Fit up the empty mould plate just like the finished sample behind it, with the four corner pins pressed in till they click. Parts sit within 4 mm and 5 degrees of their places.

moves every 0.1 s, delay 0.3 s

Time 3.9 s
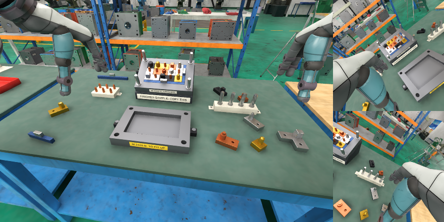C538 R581542337500600500528500596119t521487652i530630654m506630655e642562258 L447543344501600499472499404119t521514652i530370654m506370654e359568301

hold
B503502501
B510508505
B521515510
B531523515
B538528518
B542532520
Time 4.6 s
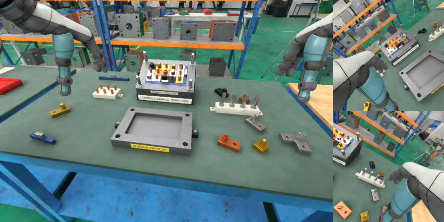C538 R581542337500600501528500596119t521487652i530630654m506630655e642563257 L447542345500600500472500404119t521514652i530370654m506370654e359568302

B544534522
B544533522
B541530520
B535526517
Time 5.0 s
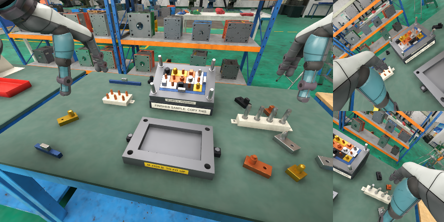C538 R581542337500600500528500596119t521487652i530630654m506630655e644562254 L447543344501600499472499404119t521514652i530370654m506370654e361568299

B527521513
B518514508
B508506504
hold
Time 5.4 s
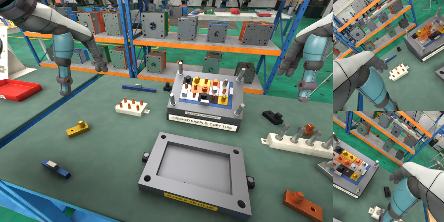C538 R581543337500600500528500596119t521487652i530630654m506630655e643562255 L447543344501600499472499404119t521514652i530370654m506370654e360568299

hold
hold
hold
hold
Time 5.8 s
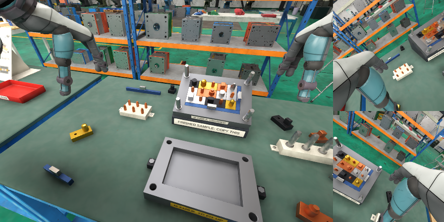C538 R581542337500600500528500596119t521486652i530630654m506630655e642562258 L447543345501600499472499404119t521514652i530370654m506370654e359568301

hold
hold
hold
Le491490494
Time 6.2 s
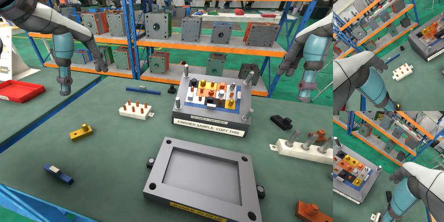C538 R581542337500600500528500596119t521486652i530630654m506630655e642562258 L447543344501600499472499404119t521514652i530370654m506370654e359568301

Le482478487
Le478473483
L500499499e479473482
Le480473482
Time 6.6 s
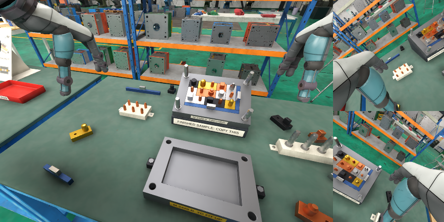C538 R581542337500600500528500596119t521486652i530630654m506630655e642562258 L447543345500600499472499404119t521514652i530370654m506370654e358566300

Le483473483
Le485477484
Le487478485
Le488481486
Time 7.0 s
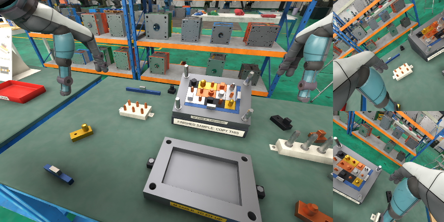C538 R581542337500600500528500596119t521486652i530630654m506630655e642562258 L447543345500600499472499404119t521514652i530370654m506370654e349555294

Le491482488
L500500500e491483488
Le492485489
Le493486490
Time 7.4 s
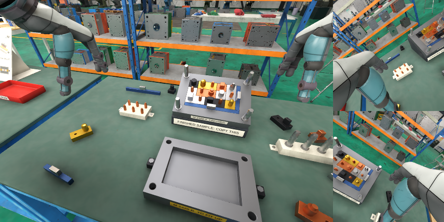C538 R581542337500600500528500596119t521486652i530630654m506630655e642562258 L447543345500600499472499404119t521514652i530370654m506370654e344546288

Le496488493
Le495488492
hold
hold
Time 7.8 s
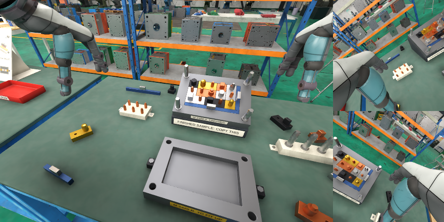C538 R581542337500600500528500596119t521486652i530630654m506630655e642562258 L447543345500600499472499404119t521514652i530370654m506370654e341539284

hold
hold
hold
Li501500500
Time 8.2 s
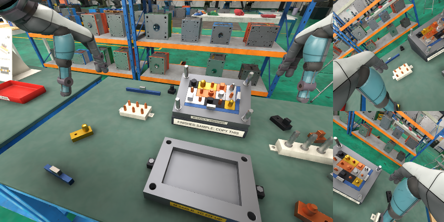C538 R581543337500600500528500596119t521486652i530630654m506630655e642563258 L447543345500600500472500404119t521514652i530370654m506370654e340536282

Li502500500m501500500
Li503500500m502500500
Lm503500500
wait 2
Li501500500
hold
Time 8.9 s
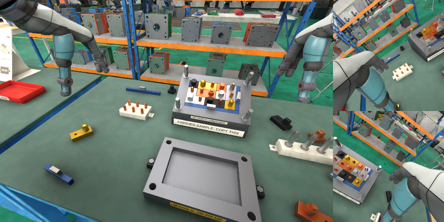C538 R581543337500600500528500596119t521486652i530630654m506630655e642563258 L447543345500600500472500404119t521514652i533371654m508370654e340536282

Re503496498
Re509486492 Le499498498
Re514477486
Re516472483
Re515472483
Re513474484
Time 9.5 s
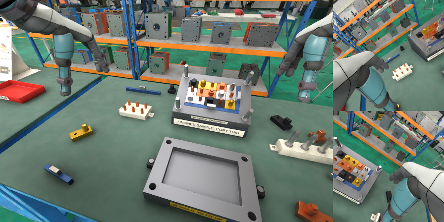C538 R581543337500600500528500596119t521486652i530630654m506630655e644560256 L447543344500600499471499404119t521514652i534371654m509370654e340536282

Re511473484
Re510473484
R500499500e509474485
Re508474485
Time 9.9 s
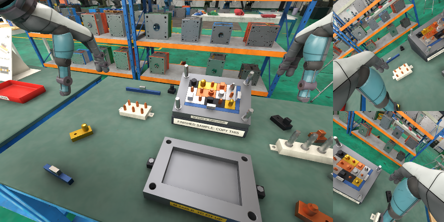C538 R581542337501600500528500596119t521486652i530630654m506630655e650547250 L447542344500600500472500404119t521514652i534371654m509370654e340536282

Re505480489
hold
hold
hold
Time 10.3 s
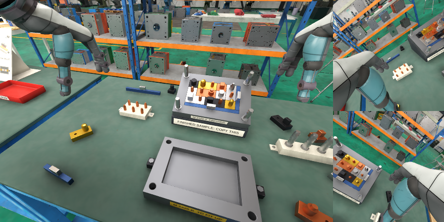C538 R581542337500600500528500596119t521486652i530630654m506630655e654536244 L447543345500600500472500404119t521514652i534371654m509370654e340536282

hold
hold
Ri501500500
Ri502500500m502500500
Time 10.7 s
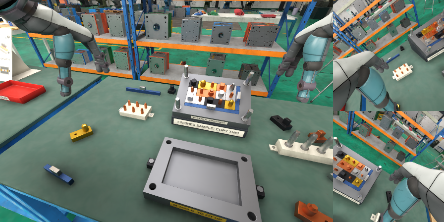C538 R581543337500600500528500596119t521486652i530630654m506630655e654534243 L447543345500600500472500404119t521514652i534371654m509370654e340536282

Ri503500500m503500500
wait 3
Ri501500500
hold
L501497502500501500500t500497501i500506501m500503500
L504490506500502500500t500494501i500509501m500507500
L511486515500506500500t500491501i500511500m500510500
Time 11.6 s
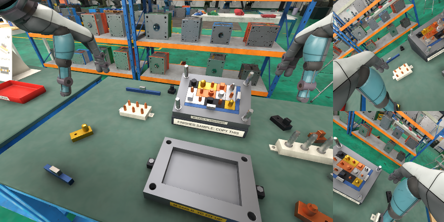C538 R581543337500600500528500596119t521486652i533629654m509630655e654534243 L447543345500600500472500404119t521514652i534371654m509370654e340536282

L521489528500512500500t500490501i500510500m500511500
L528495538500516500500t500490500i500510500m500511500
L532499542500517500500t500489500i500511500m500511500
L532500543500517499500t500489500i500511500m500511500e530508536
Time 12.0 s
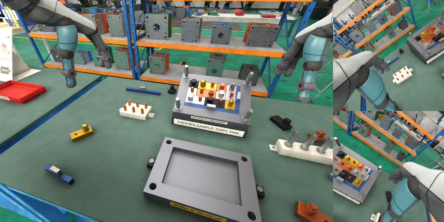C538 R581543337500600500528500596119t521486652i534629654m509630655e654534243 L450539349500600500465500406105t522506653i534382655m509378654e343536287

L532500542500518499500t500489500i500511500m500511500e531506534
L532499542501518499500t500489500i500511500m500511500e533505533
L532500543502518500500t500490500i500511500m500511500e535505532
L532501543501518500500t500491500i500511500m500511500e539504532
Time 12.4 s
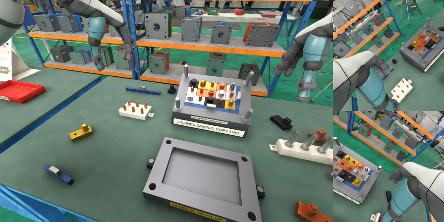C538 R581543337500600500528500596119t521486652i534629654m509630655e654534242 L464538367500600498442499418079t522493653i534395655m509392654e355539303

L532501543501517499500t500491500i500511500m500511500e540504530
L532503543501517499500t500491500i500505500m500511500e543504529
L532506543501517499500t500490500i500505500m500505500e544502527
L531510542501517500500t500491500i500503500m500505500
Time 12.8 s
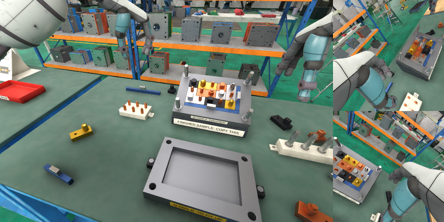C538 R581542337500600500528500596119t521486652i534629654m509630655e654534243 L478538385500600498422499437053t522481653i534409655m509406654e371541318

L530514541502517500500t500495499i500506499m500504499
L529520539502516499500t500501500i500501500m500501500
L527527537501515499500t500499500m500501500
L525533534501513500500t500491498i499503499m500503499
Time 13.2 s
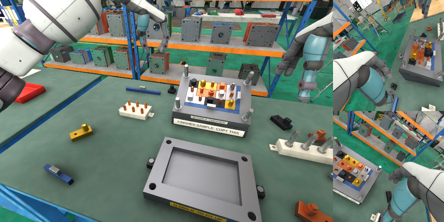C538 R581542337500600500528500596119t521486652i534629654m509630655e654534243 L491541403500600498409499460035t522470654i534415655m509414655e391542330

L522539529501511500500t500499500i500499500m500501500e535506510
L517544524501509500500t499500500i500499500
L512547518502507500500t500503501
L508547513502505500500
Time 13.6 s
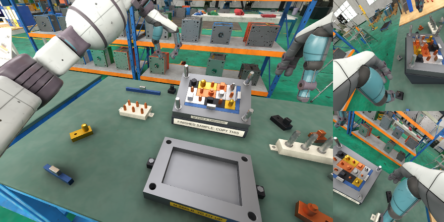C538 R581542337500600500528500596119t521486652i534629654m509630655e654534243 L503553419501600498402500480027t522466652i533418654m509417654e411544338

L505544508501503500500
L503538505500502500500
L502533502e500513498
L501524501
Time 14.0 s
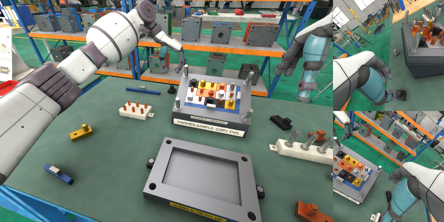C538 R581543337500600500528500596119t521486652i534629654m509630655e654534243 L508574426501600499400500490031t521468653i533416654m509417654e421551339

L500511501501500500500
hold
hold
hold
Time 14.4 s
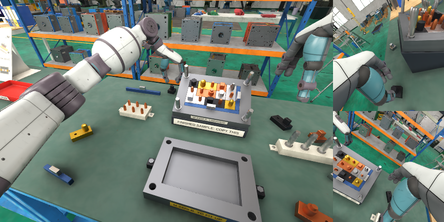C538 R581543337500600500528500596119t521486652i534629654m509630655e654534243 L509586427500600499400500492031t521468653i533416654m509417654e422557339

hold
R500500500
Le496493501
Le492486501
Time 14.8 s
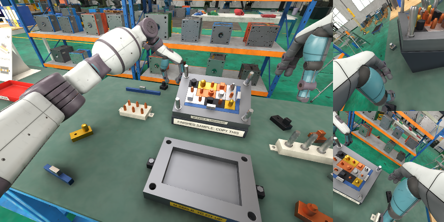C538 R581543337500600500528500596119t521486652i534629654m509630655e654534243 L509586427500600499400500492031t521468653i533416654m509417654e422557339

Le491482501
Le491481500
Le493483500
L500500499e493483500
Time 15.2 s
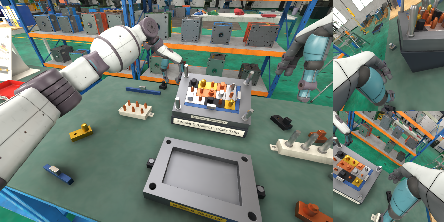C538 R581542337500600500528500596119t521486652i534629654m509630655e654534243 L509586427500600499400500492031t521468653i533416654m509417654e420554339

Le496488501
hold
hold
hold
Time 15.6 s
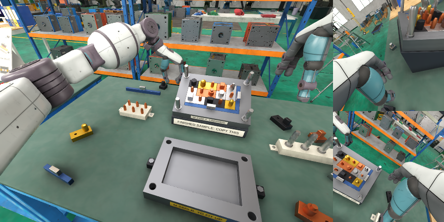C538 R581542337500600500528500596119t521486652i534629654m509630655e654534243 L509586427500600499400500492031t521468653i533416654m509417654e417546339

R505496495500499500500t500503501i500494501m500497500 L500490500
R510492488500498500500t500506501i500491501m500493500 L499479498500499500500
R519493477500496500500t500509501i500489500m500490500 L496466493500497500500
R526498468500494500500t500510501i500489500m500489500 L493461488500496500500e483483496
R531502463500493500500t500510500i500490500m500489500 L488459480500493500500e470480492
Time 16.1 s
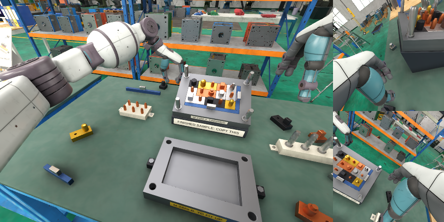C538 R582542336500600500528500596119t521487652i534628654m509630655e655534241 L509585427500600499400500492031t521468653i533416654m509417654e417544339

R531505462500493500500t500511500i500490500m500489500 L483462473500490500500
R528514466500494500500t500511500i500489500m500489500 L478469467499487500500
R524525471499495501500t500510500i500489500m500489500 L476477462499485500500
R518535480499496501500t500511500i500489500m500489500e506505451 L474484460499484500500e449492475
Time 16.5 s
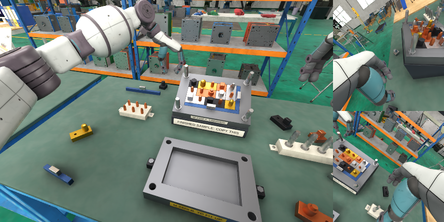C538 R592541325500600500520500598096t522499654i534613655m509617654e661535224 L506569422500600500401500485031t521468653i533416654m509417654e409538337

R511538488t500510500i500489500m500489500 L473489459499484500500e449492472
R505531494500499500500t500510500i500489500m500489500 L472493458499483500500e454494472
R502522498t500509500i500489500m500489500 L472496457499483500500e456496470
R500511500t500509500i500495500m500489500 L472499457499483500500e459497469
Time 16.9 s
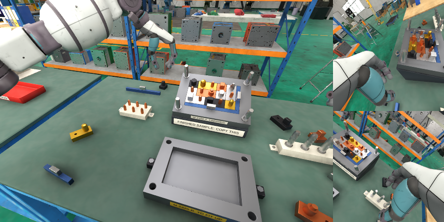C538 R602551312500600500512500599070t522511653i534600655m509603655e665538201 L496558406500600500407500464031t521468653i533416654m509417654e388533329

R500504500t500510500i500496500m501495500 L473501457499483500500e463497469
Rt500499500i500499500m501500500 L473500457499483500500
Rt500507499i500494499m500496499 L473500457499483500500
Rt500501500i500499500m500498500 L472500457498483500500
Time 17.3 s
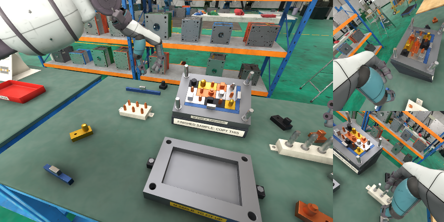C538 R604561311500600500511500599045t522523653i534587655m509589655e665539194 L484556388500600500419500441031t521468653i533416654m509417654e368531315

Ri500499500m500499500 L473501458498484500500
Rt501511498i499496499m500495499 L474503460499485501500
Rt500502500i500501500m500499500 L477506465499486501500
Rm500500501 L485511476499490501500
